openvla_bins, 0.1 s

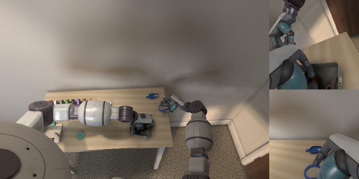R 194 126 1286, -70 49 52, -13 -80 58, 18, tips 24 29 153, 22 87 155, 8 46 85. L 68 247 1244, 1 58 81, -93 31 -21, 4, tips 24 -41 133, 27 -75 135, 9 -55 80. Base. Camera 1171, -1 -58 -82

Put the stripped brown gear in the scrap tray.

128 128 128 128 128 128 7 128 128 128 128 128 128 128 128 128 128 125 123 128 128 128 9 128 128 128 128 128 128 128 128 128 128 128 128
